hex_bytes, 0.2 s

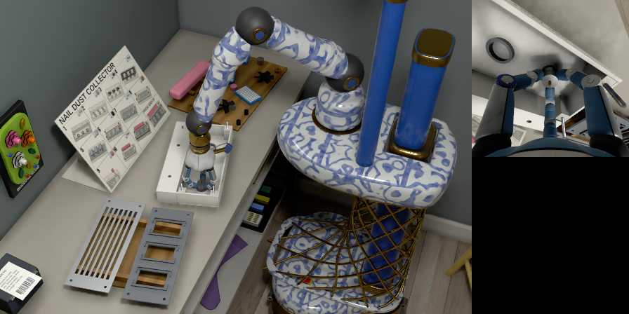R -123 1429 1315, -2 100 0, -13 0 -99, 26, tips 0 -21 146, 17 10 146, -19 10 146. Base. Camera 1462, -1 71 71, 100 1 0

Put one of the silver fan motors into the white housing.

8097F37DE800800800C878007D580383981F8047CC820804800800800
